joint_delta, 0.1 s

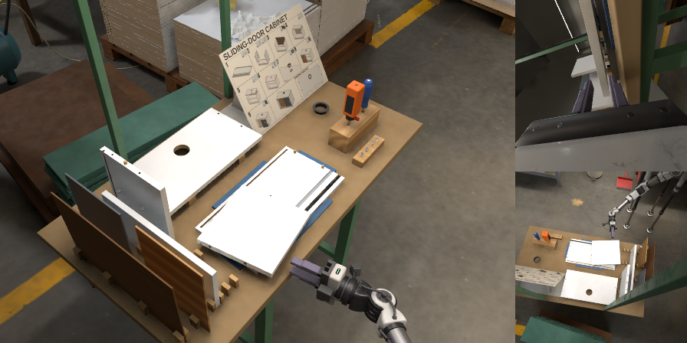R joints 102 31 -73 69 -51 48 -9, 721 -384 40, 98 18 0, -1 6 -100, 29. Torso joints 670. Base. Camera 361 216 1114, 43 -54 -72, -77 -63 1

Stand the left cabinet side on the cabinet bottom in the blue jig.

R452513524466523496489500 B500500500
